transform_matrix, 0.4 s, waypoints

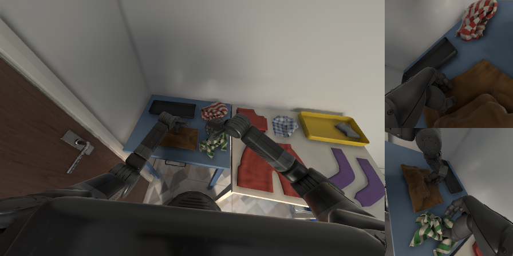R 427 -65 903, 0 0 -100, 82 57 0, 29, tips 15 25 124, 23 69 125, 6 69 125, -10 40 66, -21 39 60. L 525 141 786, -8 1 -100, -99 7 8, 20, tips 15 -30 124, 21 -64 125, 4 -65 125, -12 -65 122, -28 -67 109. Base. Head 5 55. Camera 61 6 1476, 57 5 -82, 9 -100 0
right matrix: -0.572 0.820 0.002 0.427 0.820 0.572 -0.004 -0.065 -0.004 0.000 -1.000 0.903; gripper: 0.029; thumb: 0.015 0.025 0.124; index: 0.023 0.069 0.125; middle: 0.006 0.069 0.125; ring: -0.010 0.040 0.066; little: -0.021 0.039 0.060
left matrix: -0.071 -0.995 -0.076 0.525 -0.997 0.070 0.007 0.141 -0.001 0.077 -0.997 0.786; gripper: 0.020; thumb: 0.015 -0.030 0.124; index: 0.021 -0.064 0.125; middle: 0.004 -0.065 0.125; ring: -0.012 -0.065 0.122; little: -0.028 -0.067 0.109
base: 0.000 0.000 0.000
head: 0.087 0.958

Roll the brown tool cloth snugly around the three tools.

right matrix: -0.575 0.818 -0.001 0.429 0.818 0.575 0.002 -0.064 0.003 0.000 -1.000 0.903; index: 0.023 0.068 0.125; ring: -0.010 0.040 0.065
left matrix: -0.092 -0.992 -0.085 0.534 -0.996 0.091 0.007 0.142 0.001 0.085 -0.996 0.780; gripper: 0.027; thumb: 0.015 -0.030 0.125; index: 0.021 -0.072 0.127; middle: 0.004 -0.069 0.127
